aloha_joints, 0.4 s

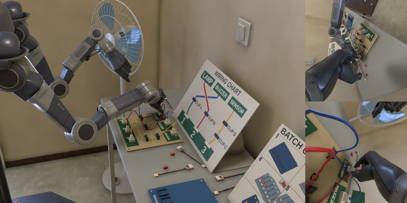R joints 7 43 -35 60 55 -52 -83, 645 8 43, 54 8 -84, 6 99 13, 1, tips 15 36 125, 15 61 126, 7 45 63, -10 43 56, -22 42 51. L joints 1 29 14 100 39 -102 -100, 529 170 142, 58 -1 -81, 1 100 0, 18, tips 15 -24 125, 15 -70 125, 7 -44 74, -10 -40 66, -22 -39 59. Torso joints 531. Base. Camera 210 -1248 814, 26 84 -48, 96 -30 1
[0.024, 0.510, 0.247, 1.741, 0.682, -1.787, -1.752, 0.19, 0.015, -0.024, 0.125, 0.015, -0.070, 0.125, 0.007, -0.044, 0.074, -0.010, -0.040, 0.066, -0.022, -0.039, 0.059, 0.120, 0.742, -0.608, 1.045, 0.965, -0.905, -1.440, 0.01, 0.015, 0.036, 0.125, 0.015, 0.061, 0.126, 0.007, 0.045, 0.063, -0.010, 0.043, 0.056, -0.022, 0.042, 0.051, 0.531, 0.000, 0.000, 0.000]

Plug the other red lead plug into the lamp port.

[0.024, 0.512, 0.247, 1.739, 0.681, -1.787, -1.752, 0.19, 0.015, -0.024, 0.125, 0.015, -0.070, 0.125, 0.007, -0.044, 0.074, -0.010, -0.040, 0.066, -0.021, -0.039, 0.059, 0.115, 0.748, -0.608, 1.020, 0.979, -0.913, -1.466, 0.00, 0.020, 0.051, 0.119, 0.018, 0.045, 0.120, 0.007, 0.045, 0.063, -0.010, 0.043, 0.056, -0.021, 0.041, 0.052, 0.531, 0.000, 0.000, 0.000]
